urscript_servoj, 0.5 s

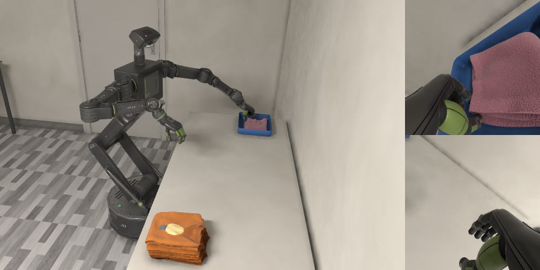R joints 95 84 -94 133 61 -57 46, 418 -288 954, 10 2 -100, 98 19 10, 44, tips 15 17 124, 21 76 125, 4 77 125, -12 77 121, -28 79 109. L joints 69 50 -84 72 38 -69 74, 597 443 801, -5 14 -99, -75 -65 -6, 5, tips 16 -33 123, 16 -62 123, 6 -43 72, -10 -40 64, -21 -39 58. Torso joints 379. Base. Camera 1156 -1681 1827, -34 81 -47, 91 41 4
servoj([1.6533, 1.4727, -1.6485, 2.3227, 1.0659, -1.0027, 0.8093]) # right
rq_move(137) # right
set_thumb([0.015, 0.017, 0.124]) # right
set_index([0.021, 0.076, 0.125]) # right
set_middle([0.004, 0.077, 0.125]) # right
set_ring([-0.012, 0.077, 0.121]) # right
set_little([-0.028, 0.079, 0.109]) # right
servoj([1.2121, 0.8727, -1.4667, 1.2550, 0.6684, -1.1962, 1.2933]) # left
rq_move(243) # left
set_thumb([0.016, -0.033, 0.123]) # left
set_index([0.016, -0.062, 0.123]) # left
set_middle([0.006, -0.043, 0.072]) # left
set_ring([-0.010, -0.040, 0.064]) # left
set_little([-0.021, -0.039, 0.058]) # left
set_torso([0.379])
set_base([0.000, 0.000, 0.0000])

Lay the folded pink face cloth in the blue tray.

servoj([1.6539, 1.4730, -1.6482, 2.3237, 1.0660, -1.0036, 0.8099]) # right
set_thumb([0.015, 0.018, 0.124]) # right
set_middle([0.004, 0.076, 0.125]) # right
set_little([-0.027, 0.079, 0.109]) # right
servoj([1.2040, 0.8786, -1.4679, 1.2734, 0.6633, -1.2014, 1.3067]) # left
rq_move(255) # left
set_thumb([0.016, -0.036, 0.123]) # left
set_index([0.016, -0.058, 0.124]) # left
set_middle([0.006, -0.043, 0.067]) # left
set_ring([-0.010, -0.040, 0.059]) # left
set_little([-0.021, -0.040, 0.054]) # left
set_base([0.000, 0.000, 0.0003])
